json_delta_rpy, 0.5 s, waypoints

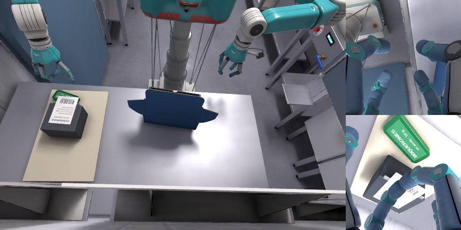R 484 -484 1038, 24 -5 -97, 20 98 0, 120, tips 0 -67 123, 4 0 111, 0 66 123, -5 0 110. L 385 175 1035, 7 -7 -99, 81 58 2, 44, tips 0 28 123, 29 0 123, 0 -29 123, -28 0 123. Base. Camera 920 -84 1649, -45 6 -89, -3 100 8

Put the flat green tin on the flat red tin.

{"right": {"position": {"x": 17.8, "y": 1.5, "z": -60.5}, "rotation": {"roll": 0.0, "pitch": 1.2, "yaw": -4.3}, "thumb": {"thumb_x": 0.0, "thumb_y": 0.4, "thumb_z": 0.2}, "index": {"index_x": -11.8, "index_y": 0.0, "index_z": -10.7}, "middle": {"middle_x": 0.0, "middle_y": -0.6, "middle_z": 0.0}, "ring": {"ring_x": 11.6, "ring_y": 0.0, "ring_z": -10.7}}, "left": {"position": {"x": 0.3, "y": 0.0, "z": -0.1}, "index": {"index_x": 0.5, "index_y": 0.0, "index_z": 0.6}, "middle": {"middle_x": 0.0, "middle_y": 0.1, "middle_z": 0.1}, "ring": {"ring_x": -0.9, "ring_y": 0.0, "ring_z": 0.2}}}
